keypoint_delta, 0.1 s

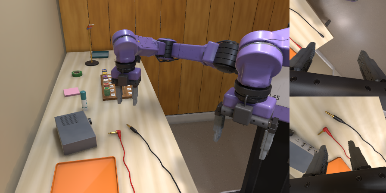R -63 437 791, 1 100 0, 98 -1 -22, 46. L 218 361 451, 0 100 0, 81 0 -59, 94. Camera 602, 0 47 88, 100 0 0

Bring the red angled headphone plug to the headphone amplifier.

R488534499507500486488501514 L500500500
